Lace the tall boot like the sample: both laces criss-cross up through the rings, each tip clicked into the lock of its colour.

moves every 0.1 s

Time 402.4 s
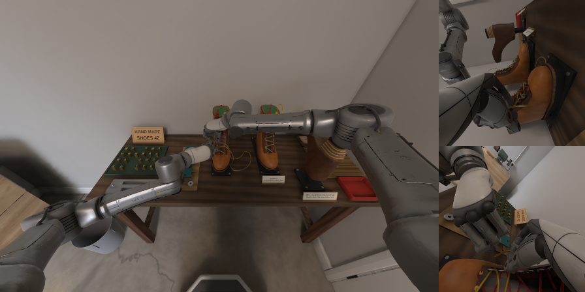C542 R487617386496598520403491521000t519545622i519556624m507549567r489546560e587553325 L482619376507538592402519500005t517465622i518433624m507454580r489456571e380609284 E500542

R499498498498481495500t500506499 L515503501510508521500e500469531
R499498498498485494500 L511501501507506514500
R499498497498491495500t500506498 L506500500504504508500
Rt500505498
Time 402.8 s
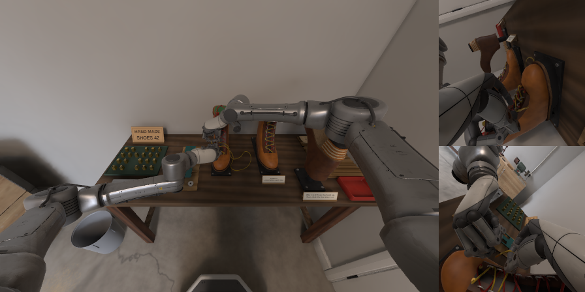C542 R487616386499598517400498502000t519545622i519556624m507549567r489546560e582549327 L486619377507530595400499508005t517465622i518433624m507454580r489456571e380600293 E500542

hold
hold
hold
hold
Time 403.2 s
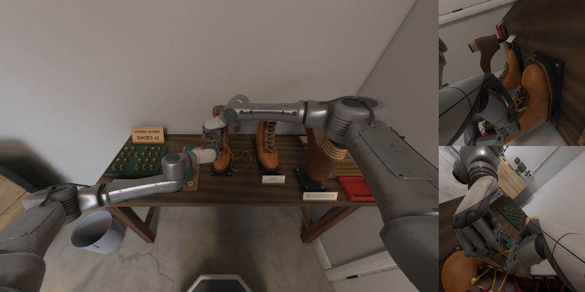C542 R487616386499599517400498503000t519545622i519556624m507549567r489546560e581549327 L486619377508531595400500508005t517465622i518433624m507454580r489456571e380599293 E500542

hold
hold
L502500503504500501500
L504501508507499501500
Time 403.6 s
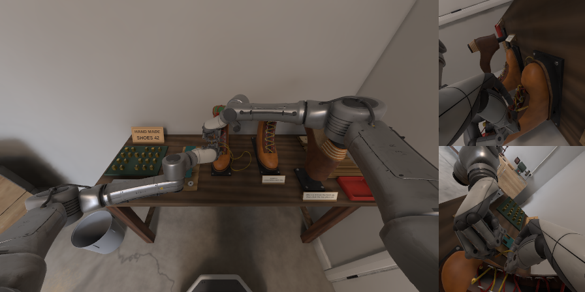C542 R487616386499599517400498503000t519545622i519556624m507549567r489546560e581549327 L486619378507527596400499508005t517465622i518433624m507454580r489456571e381600293 E500542

L503502510507499500500
L503502511505500500500
L502502508
L501500505
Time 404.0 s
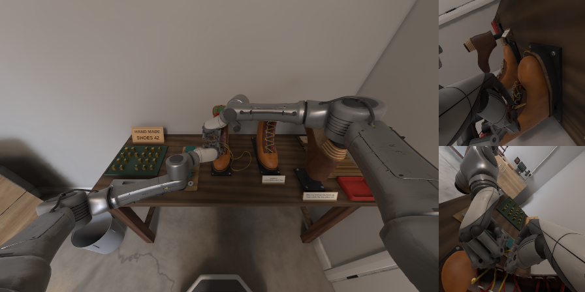C542 R487616386499599517400498503000t519545622i519556624m507549567r489546560e581549327 L487620382507522597400498508005t517465622i518433624m507454580r489456571e384606292 E500542

L500499502
hold
hold
L501499499t500496500i500504500
Lt501495500i500505500
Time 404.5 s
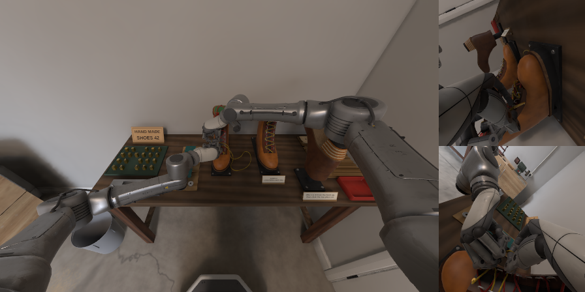C542 R487616386499599517400498503000t519545622i519556624m507549567r489546560e581549327 L487620383507522597400498508003t517463623i518435624m507454580r489456571e385606292 E500542

Lt501495500
Lt501495500i501505500
Lt501495500i501505500
Lt501495500i501505500
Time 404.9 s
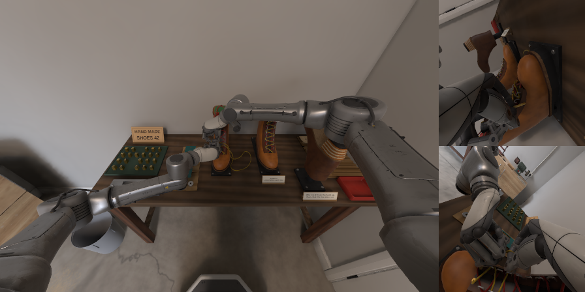C542 R487616386499599517400498503000t519545622i519556624m507549567r489546560e581549327 L487620383507522597400498508000t518458623i519440624m507454580r489456571e385606292 E500542

Lt501495500i500505500
Lt500498499i500502499
Lt501494498i501506497m500499498r500500498
Lm500500497r500500497
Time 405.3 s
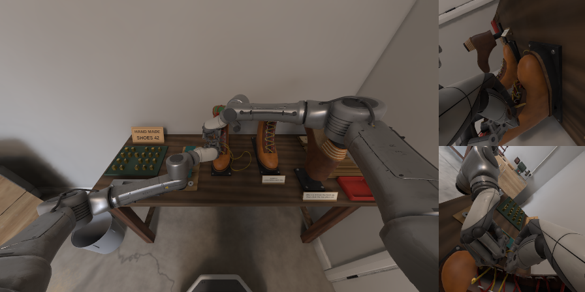C542 R487616386499599517400498503000t519545622i519556624m507549567r489546560e581549327 L487620383507522597400498508000t518457623i519441625m507453579r489456571e385606292 E500542

Lm500500496r500500497
Lm500500497r500500497
Lm500500497r500500497
Lr500499498
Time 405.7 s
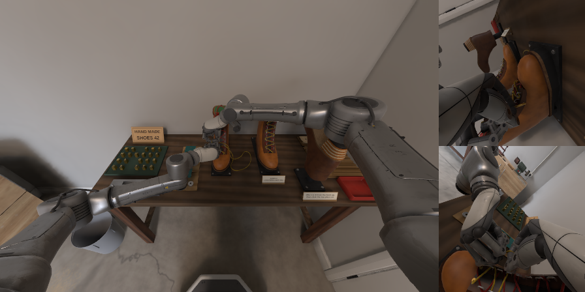C542 R487616386499599517400498503000t519545622i519556624m507549567r489546560e581549327 L487620383507522597400498508000t518456623i519441625m507453575r489456566e385606292 E500542

Lm500500498r500499498
Rt500504499i501495497m500500501r500500501
Rt499499500i500501499m500498504r500499505
Rt498492500i499508499m500499507r500497507
Rt498490501i499510500m500499507r500497508 Lm500500499
Rm500500505r500498507 Li501506497r500500499
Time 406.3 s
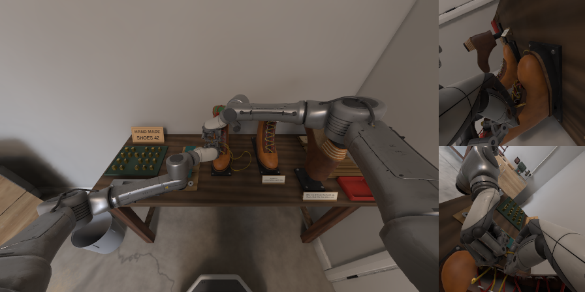C542 R487616386499599517400498503000t518541622i519560623m507547572r489544566e581549327 L487620383507522597400498508000t518456623i519441625m507453574r489455565e385606292 E500542

Rr500500505 Lt501494498
Rm500500502
Rm500500502 Lm500499499
R501497499m500500502 Li501507497
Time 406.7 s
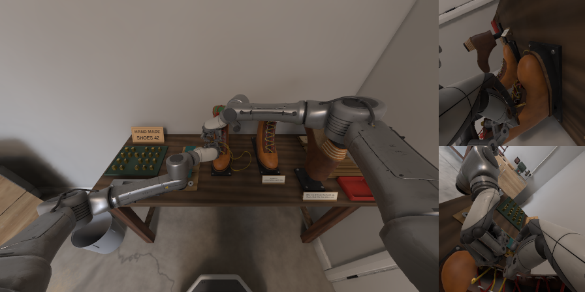C542 R487616386499599517400498503005t517535623i518567624m507547577r489543572e581549327 L487620383507522597400498508000t518456623i520441625m507453573r489455564e385606292 E500542

R503493498m500500502 Lr500499499
R507489497504500502500m500500502 L501498499499498499500m500500499
R511487497510500506500m500500502 L501497498497494497500
R517491498513504511500 L503495496494488494500t501493497m500500499
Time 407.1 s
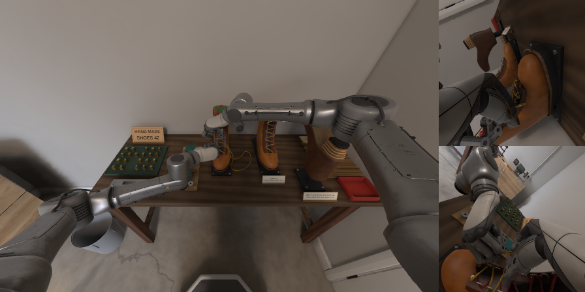C542 R489613385497598521400496503005t517535623i518567624m507547579r489543572e587547325 L487620383505523597400499505000t518456623i520441625m507452572r489454563e386607292 E500542

R520496498514509514500 L505493495491482492500t501493497m500500499r500500499
R520500497512512516500 L505492495490479490500t501493497i501507496
R519502495510514517500 L504493496491478487500t501492497i501508496m500500498r500500498
R519502495509517516500 L503494496493477484500t501492497e537527496
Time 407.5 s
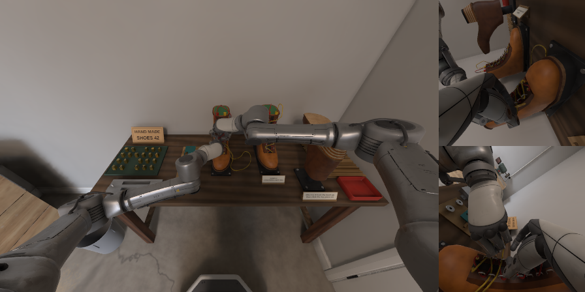C542 R496611386481589542405472516005t517535623i518567624m507547580r489543572e604563316 L487618381482538591404514475000t518456623i519441625m507452570r489454562e395614293 E500542

R519500495507519516500 L503493497496476483500t501492497m500499498r499499498
R519499496503521515500 L504493498499476481500t501492497
R519500498499523515500 L504495500502477479500t501492497
R518500500495524515500 L504495502504478476500t501492497m500500499
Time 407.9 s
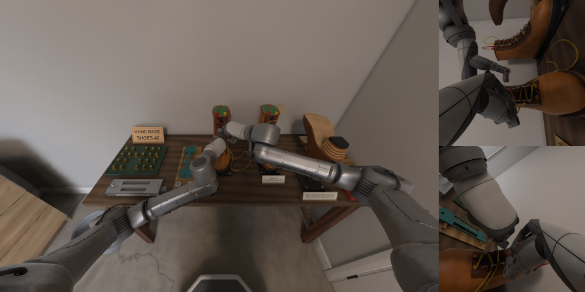C542 R503610385476582552419454537005t517535623i518567624m507547580r489543572e608594301 L488616380467548581422534448000t518456623i519441625m507451568r489453560e413626288 E500542

R517501502490524516500 L503494503505479473500t501492497e544520485
R516501504485523517500 L503494504506481470500t501492497e532510493
R515502505480521518500 L502494505507485467500t501492497e517501502
R515502505476518519500 L502493506509488464500t501492497e507497506
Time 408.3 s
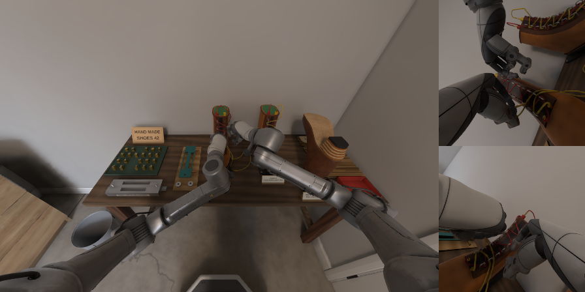C542 R511611386471586542454449572005t517535623i518567624m507547580r489543572e603608294 L490615383469559575466567434000t518456623i519441625m507451568r488453560e426631285 E500542

R515502505474515521500 L501494505511490462500t501492497e503497505
R513503505474510522500 L502496506511492465500t501492497e508501500
R508504506476504520500 L503499508509494473500t501492497e514503498
R503502506482500515500 L504502509505496484500t501492497
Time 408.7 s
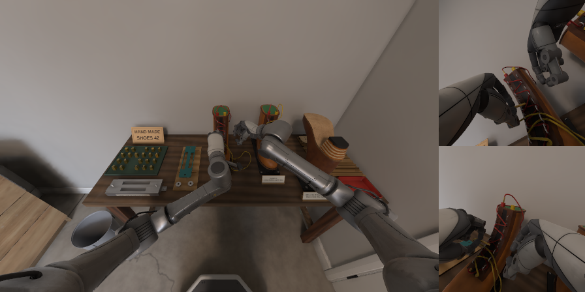C542 R516613388448584515479470593005t517535623i518567624m507547580r489543572e604607294 L492613386489558581511582443000t518456623i519441625m507451568r488453560e430632285 E500542

R499501504491500507500 L503503507502498493500t501492497
R497500502 L501502504t501492497
Lt501492497
Lt501492497
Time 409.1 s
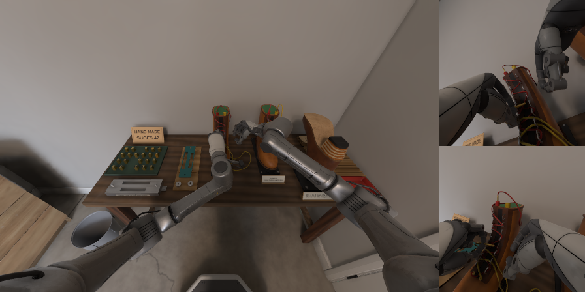C542 R515613389443582508480477595005t517535623i518567624m507547580r489543572e603606295 L493614388491557582518582445000t518456623i519442625m507451568r488453560e432632286 E500542

Lt501492497
Lt501492497
Lt501492497
Lt501492497
R498499499 L498499499t501492497
Lt501492497
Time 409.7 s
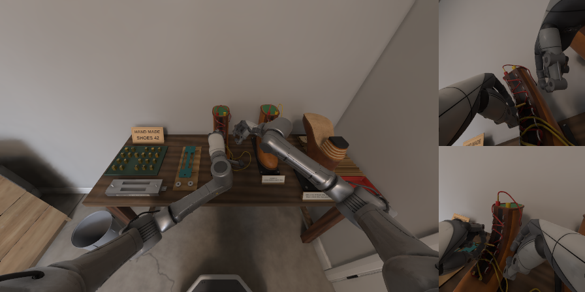C542 R515613389443582508480477595005t517535623i518567624m507547580r489543572e603606296 L493614388491557582517582445000t518456623i519442625m507451568r488453560e432632286 E500542

Lt501492497
Lt501492497
R499499499 Lt501492497
L499499500500499500500t501492497
R498500500503500500500 L501500503498495504500t501492497
R497501501505500500500 L503500506496492507500t501492497
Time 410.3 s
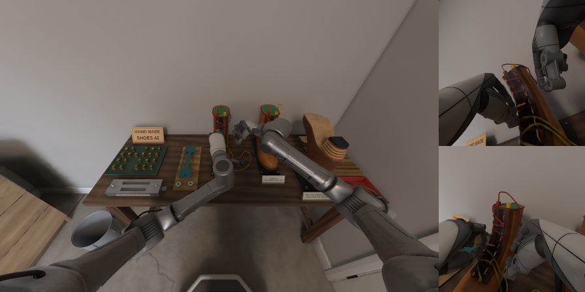C542 R515613389443582510480475595005t517535623i518567624m507547580r489543572e603607295 L493615389487558581517581444000t518456623i519442625m507451568r488453560e434631286 E500542

R497502502506500501500 L505500506495494507500t501492497
R497501502507500501500 L504501505496498504500t501492497
R497501502507500500500 L503501503498503498500t501492497
R496501502507500500500 L502501503499507493500t501492497
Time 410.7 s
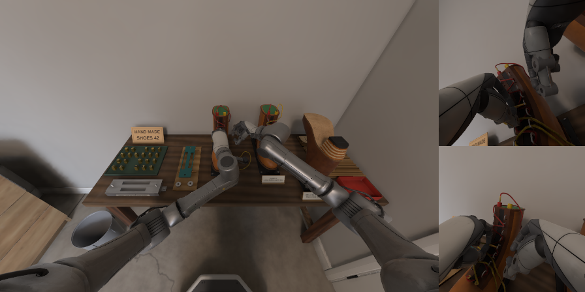C542 R513614391443580518480465592005t517535623i518567624m507547580r489543572e601610293 L495616392483562577516579440000t518456623i519442625m507451568r488453560e439629289 E500542

R496502501506500500500 L501501503500510491500t501492497
R496502501506500500500 L502501503500512490500t501492497e477497504
R497502502506500500500 L503502503500511490500t501492497e473492509
R497502503507500500500 L504501502499510491500t501492497
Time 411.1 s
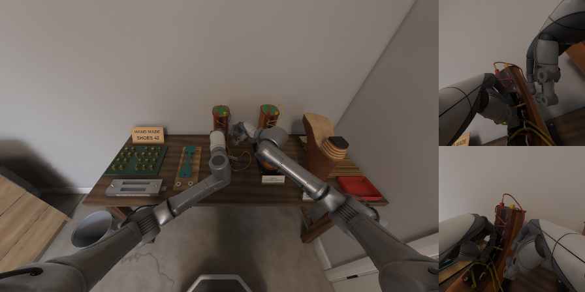C542 R512615392443578524480458589005t517535623i518567624m507547580r489543572e599614291 L497617393502563578516577438000t518456623i519442625m507451568r488453560e431629290 E500542

R497502502507500500500 L504500502499508493500t501492497
R497502501506500501500 L505500501500506495500t501492497
Lt501492497
L502500500500501499500t501492497
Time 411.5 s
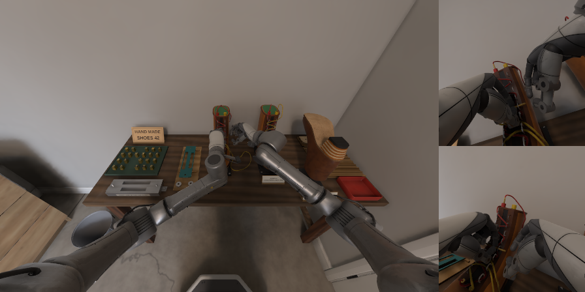C542 R512616393442576530481451585005t517535623i518567624m507547580r489543572e597617289 L499617394513563577517575436000t518456623i519441625m507451568r488453560e428628290 E500542

Lt501492497
Lt501492497
Lt501492497
Lt501492497
R501499500 Lt501492497
Lt501492497
Lt501492497
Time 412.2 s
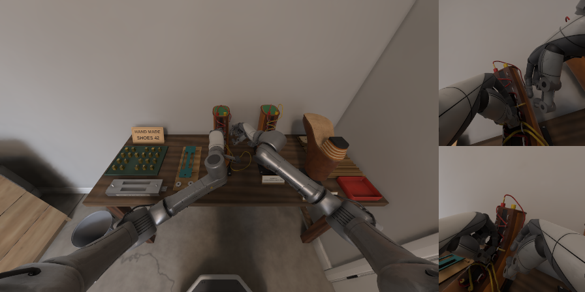C542 R512616394442576530481451585005t517535623i518567624m507547580r489543572e597617290 L499617394514563577517575436000t518456623i519441625m507451568r488453560e428628290 E500542

Lt501492497
Lt501492497
Lt501492497
R499499499505499501500 Lt501492497
R497500500511498502500 Lt501492497
R495502500519497505500 Lt501492497
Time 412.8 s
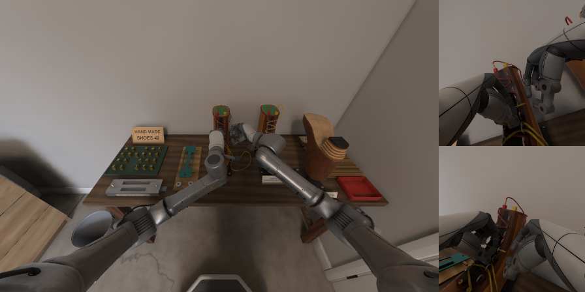C542 R511616394440571537480442579005t517535623i518567624m507547580r489543572e596619288 L499617394514563577517575436000t518456623i519441625m507451568r488453560e428628290 E500542

R494503500526496507500 Lt501492497
R492504500527496507500 Lt501492497
R491503500522497506500 Lt501492497
R491502500514498504500 Lt501492497
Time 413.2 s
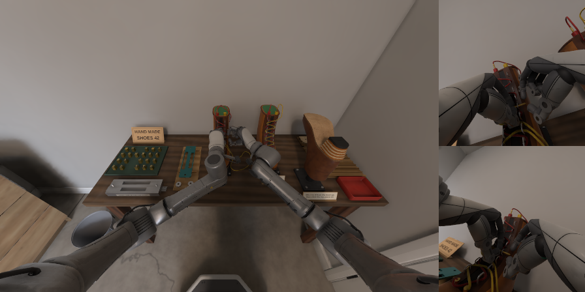C542 R508617395433551553482419556005t517535623i518567624m507547580r489543572e590627281 L499617394514563577517575436000t518456623i519441625m507451568r488453560e428628290 E500542

R493501500506499502500 Lt501492497
R495500500t501504500i500496500 Lt501492497
Rt501506500i500495500 Lt501492497
R499500500i500495500 L502500499t501492497
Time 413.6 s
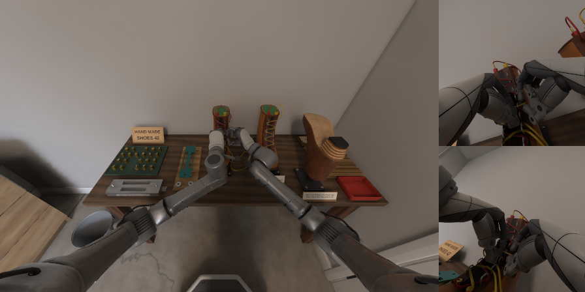C542 R506617396431547555483416551000t518539623i518564624m507547580r489543572e587629281 L499617394514563577517575436000t518456623i519441625m507451568r488453560e428628290 E500542

R499501500500500500500t501506500i500500499 Lt501492497
Rt501506500 Lt501492497
Rt500502499i500497499 Lt501492497
Rt500504498i501493499m500500499r500500498 Lt501492497
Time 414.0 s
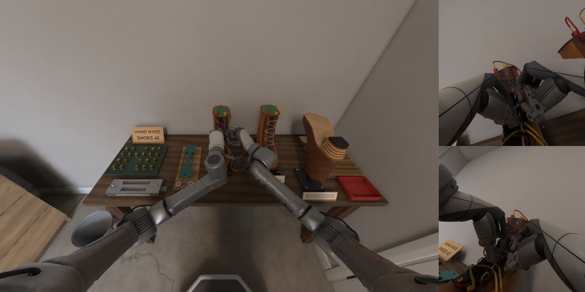C542 R505617396431547555483415551000t519544623i519564623m507547580r489543572e587629281 L499617394514563577517575436000t518456623i519441625m507451568r488453560e428628290 E500542

Rt501507496i502489496m500500496r500500497 Lt501492497
Rt501510495i502489495r500500497 Lt501492497
Rt500507497i501493497m500500496r500500497 Lt501492497
Rt500509497i501492497m500500497r500500497 Lt501492497
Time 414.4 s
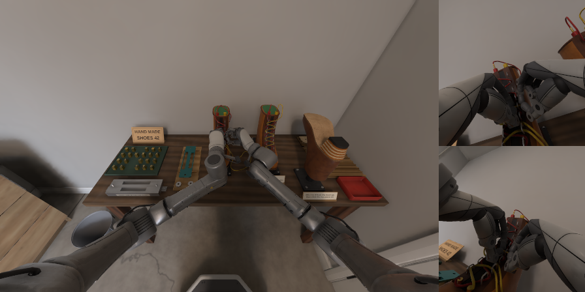C542 R505617396431547555483416551000t519545621i519559622m507547575r489544568e587629281 L499617394514563577517575436000t518456623i519441625m507451568r488453560e428628290 E500542

Rt500508497i501493497m500500497r500500497 Lt501492497
Rt500505498i500497499m500500497r500500497 Lt501492497
Rt500505498m500500497r500501497 Lt501492497
Rt500505498m500500497r500501497 Lt501492497
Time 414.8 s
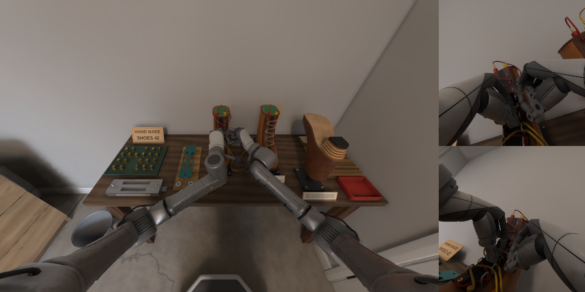C542 R505617396431547555483416551000t519545622i519559623m507547571r489544564e587629281 L499617394514563577517575436000t518456623i519441625m507451568r488453560e428628290 E500542

Rt500505498m500500497r500501497 L500499499500500500500t501492497
Lt501492497
Rt501506498i501495498m500501498r500501498 Lt501492497
Lt501492497
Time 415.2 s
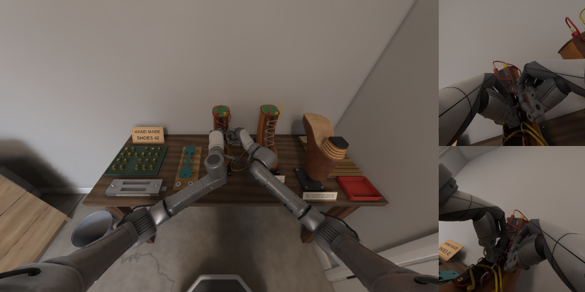C542 R505617396431547555483416551000t519545622i519559623m507548569r489545561e587629281 L499617394514563577517575436000t518456623i519441625m507451568r488453560e427628290 E500542

L500499499t501492497
Rr500501499 Lt501492497
Lt501492497
Lt501492497
Lt501492497
Rt501507497i501494497 Lt500497498i501504497m500500502r501501503
Rt501508496i501492496 Lt499504499i500497499m500502508r501503507
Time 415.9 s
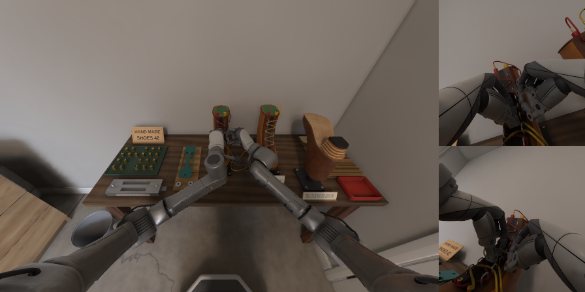C542 R505617396431547555483416551000t519545622i519559623m507548568r489546560e587629281 L499617394514563577517575436000t518456623i519441625m507451568r489454561e427628290 E500542

Rt501510496 Lt498508499i499493499m500503509r500502506
Rt501511495i502490495 Lt499509500i499493500m499501509r500501506
Rt501511495 Li499494500r500501505
Rt501511495 Lt500502500m500499504
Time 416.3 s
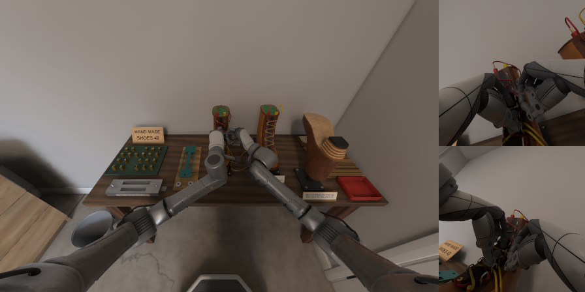C542 R505617396431547555483416551000t519546622i519559623m507548568r489546560e587629281 L499617394514563577517575436005t517465622i518434624m507453578r489456569e427628290 E500542

Rt501511495 Li500498500
Lr500500501
R501499500 L500498497
R503499499500501500500 L500496495
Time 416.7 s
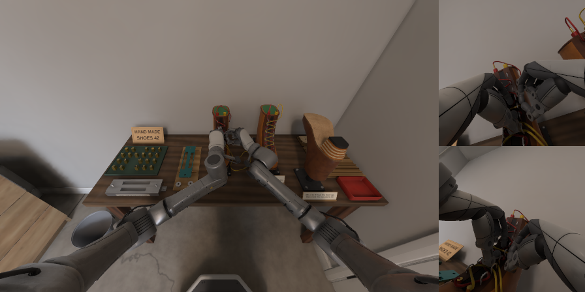C542 R505617396431547555483416551000t519546622i520559623m507548568r489546560e587628281 L499617394514563577517575436006t517465622i518432624m507453580r489457571e427629289 E500542

R508498498498503499500t501509496i501492496m500501499 L501493491500501501500i500501500
R513497496496506499500t501506497i501495498 L502491488500503501500
R520494493494511499500t501505498i501496499 L507491487501508501500
R525493489493514498500m500500501r500500501 L512493490502514501500i500501500
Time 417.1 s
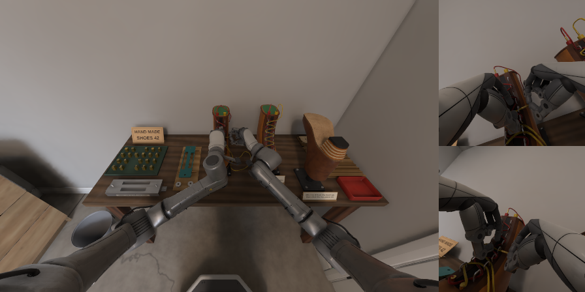C542 R510617395435550558486418556000t519545622i519559623m507549567r489546560e585632275 L500614390516563576514575435006t517465622i518433624m507453580r489457571e425629288 E500542

R527492487492515498500 L517495494501517501500
R526492488492514498500t501507497i501494497 L518498497501516501500e485490510
R520494491494511499500t501508496i501493496 L515499500501511500500
R513496493497507499500t501507497i501494497m500500499r500500499 L510500501
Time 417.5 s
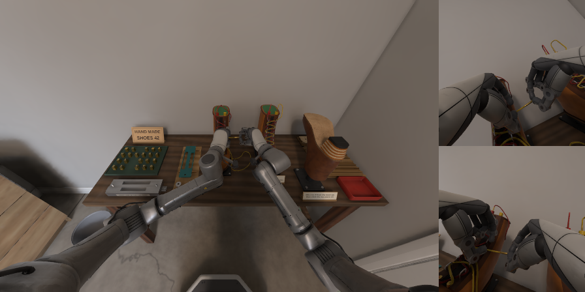C542 R522614391449558563497425566000t519545622i520559624m507549568r489546561e578639267 L508613388531562572498576436005t517465622i518433624m507453580r489457571e420626292 E500542

R506498496499504499500t501505497i500495497
Rt501505498i500496498 L501499499
Rm500500501r500500501
Ri501495498
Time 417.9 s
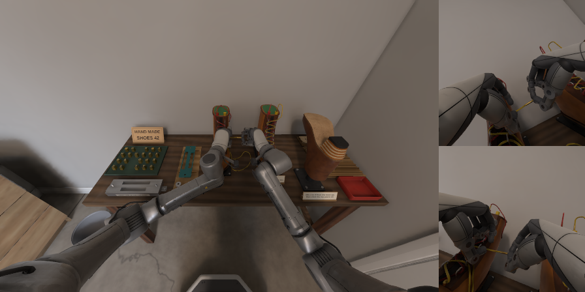C542 R525614390453560565499427568000t519545622i519559624m507549567r489546560e576639266 L510613389533562572497576435005t517465622i518433624m507453580r489457571e421626292 E500542

hold
hold
R499498498
hold
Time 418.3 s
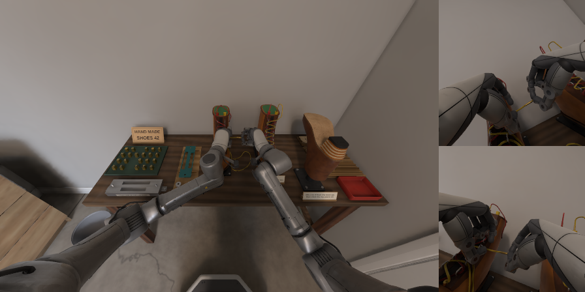C542 R524614389453560565499427568000t519545622i519559624m507549569r489546561e576639266 L510613389533562572497576435005t517465622i518433624m507453580r489457571e421626292 E500542

hold
hold
L500501501500500501500
L500503503
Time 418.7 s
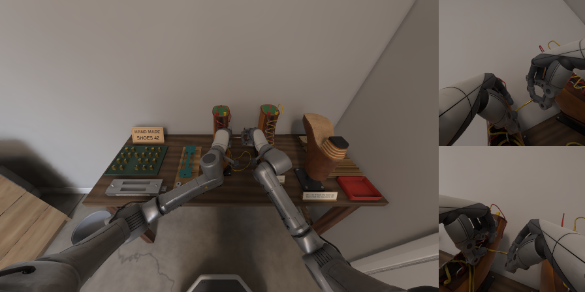C542 R524614389453560565499427568000t519545622i519559624m507549569r489546561e576639266 L510614389532562572497576435005t517465622i518433624m507453580r489457571e421626292 E500542

L501505506500500502500
L501506508501500503500
L501505507
L501503504500500501500
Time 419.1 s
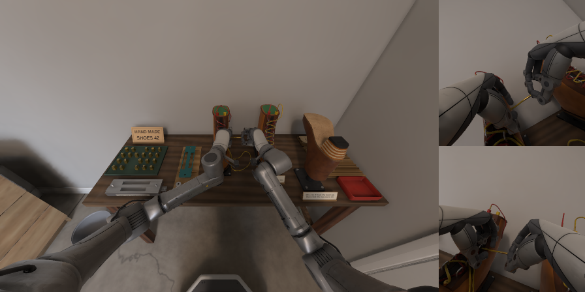C542 R524614389453560565499427568000t519545622i519559624m507549569r489546561e576639266 L510616392530562572494577436005t517465622i518433624m507453580r489457571e422625293 E500542

L500501501
hold
Lt500498500i500502500
Lt501495500i501505500
hold
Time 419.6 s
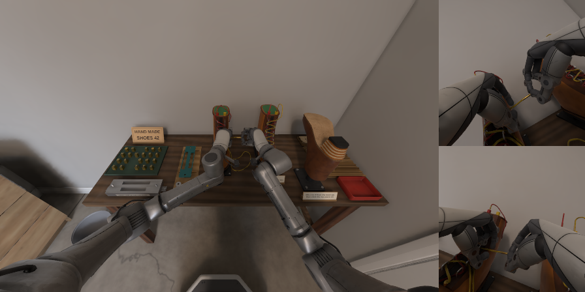C542 R524614389453560565499427568000t519545622i519559624m507549569r489546561e576639266 L510617393530563572494576436001t518462622i519436624m507453580r489457571e422625293 E500542

Lt501495500i501505500
Lt501495500i500505500
Lt501495500i500505500
Lt501495500i500505500
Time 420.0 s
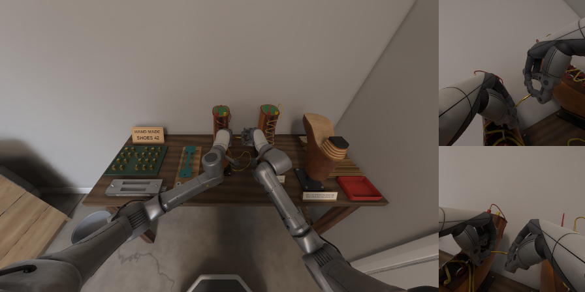C542 R524614389453560565499427568000t519545622i519559624m507549569r489546561e576639266 L510617393530563572494576436000t518457623i519441624m507453580r489457571e422625293 E500542

Lt501495500i501505499
L499499499t501494500i501506499
L496500500t501493500i501506498
L494500501t501495498m500500499
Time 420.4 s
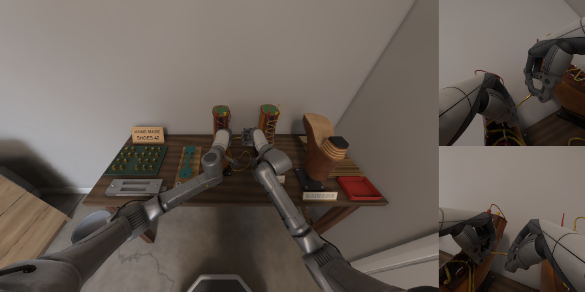C542 R524614389453560565499427568000t519546622i519558624m507549569r489546561e576639266 L509617393530563572494576436000t519455624i519442626m507453580r489457571e422625293 E500542

L495500500t501491496i501510495m500500497r500500497
Rt500506498i501494497 Lt501491495i502511494m500500496
Rt500507497i501493496r500500499 Lt501491496r500500497
Rt501508497i502491496m500500499 Lt501491496m500500497r500500497
